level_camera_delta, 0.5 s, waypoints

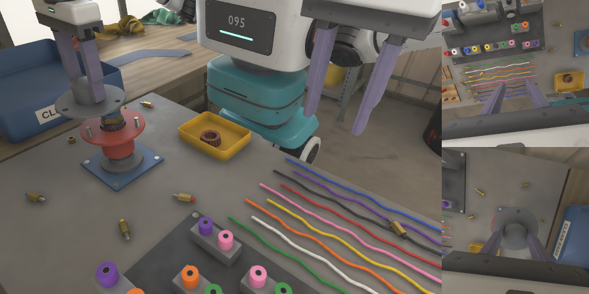R -259 278 532, -1 100 0, -80 0 60, 60. L 157 208 338, 0 100 0, -78 0 63, 56. Base. Camera 1326, 1 62 79, 100 -2 0

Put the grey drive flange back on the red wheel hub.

R531527501500500499490 L500500501500500500500 B500500500
